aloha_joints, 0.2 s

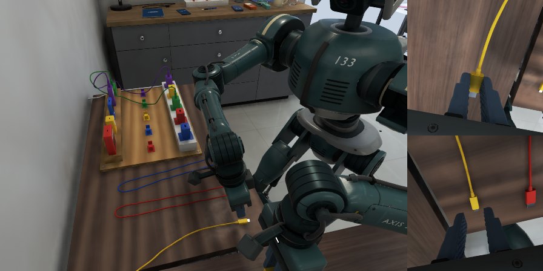R joints 81 -3 -85 62 92 -91 -92, 456 91 56, -20 8 -98, -39 -92 0, 24. L joints 79 45 -65 86 79 -101 -163, 538 271 141, 9 -3 -100, -34 -94 0, 15. Torso joints 292. Base. Camera 763 382 614, -44 -65 -62, -83 56 0
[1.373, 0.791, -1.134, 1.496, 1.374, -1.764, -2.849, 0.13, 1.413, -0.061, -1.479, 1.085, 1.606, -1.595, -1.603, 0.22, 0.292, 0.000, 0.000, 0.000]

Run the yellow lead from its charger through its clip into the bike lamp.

[1.373, 0.790, -1.135, 1.496, 1.374, -1.764, -2.848, 0.00, 1.413, -0.061, -1.480, 1.087, 1.604, -1.592, -1.602, 0.22, 0.292, 0.000, 0.000, 0.000]
